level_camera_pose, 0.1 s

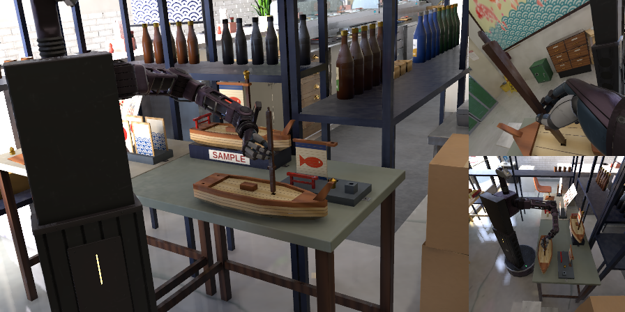R 64 444 1384, 71 43 -55, -64 7 -77, 7, tips 14 27 105, 22 46 106, 5 48 106, -9 36 47, -18 35 43. Base. Camera 629, -3 30 95, 100 8 0
R516611596571543445436507423007t500500500i500500500m500500500r500500500l500500500 B500500500

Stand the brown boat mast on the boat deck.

R516612596571543445436507423000t501512496i498493497m500495497
